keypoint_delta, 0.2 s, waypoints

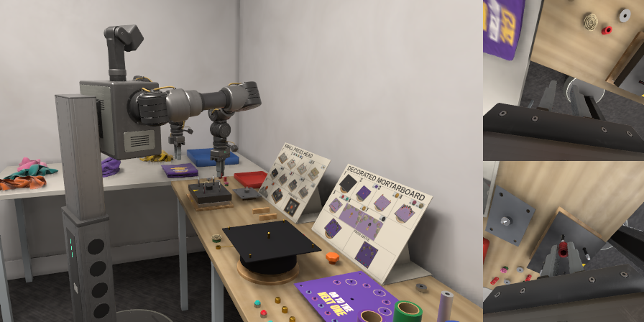R -93 458 1653, 0 100 0, -42 0 -91, 17. L -339 444 1937, 0 100 0, 48 0 -88, 28. Base. Camera 611, 0 23 97, 100 -1 0

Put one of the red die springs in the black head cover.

R496513503497500496504501509 L501500499499500500499499500 B500500500
